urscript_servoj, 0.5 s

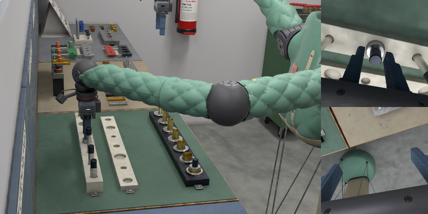R joints -18 124 27 117 -59 80 -142, 623 -401 305, 0 0 -100, 0 -100 0, 110. L joints 91 30 -94 78 -88 87 -127, 931 134 69, 0 0 -100, 9 -100 0, 32. Torso joints 596. Base. Camera 922 1613 737, -15 -92 -36, -99 14 5
servoj([-0.3229, 2.1667, 0.4799, 2.0483, -1.0312, 1.3912, -2.4728]) # right
rq_move(0) # right
servoj([1.5967, 0.5222, -1.6340, 1.3549, -1.5417, 1.5203, -2.2222]) # left
rq_move(182) # left
set_torso([0.596])
set_base([0.000, 0.000, 0.0000])

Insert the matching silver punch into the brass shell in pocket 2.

servoj([1.5964, 0.5219, -1.6344, 1.3541, -1.5417, 1.5211, -2.2228]) # left
rq_move(233) # left
set_base([0.000, 0.000, 0.0003])
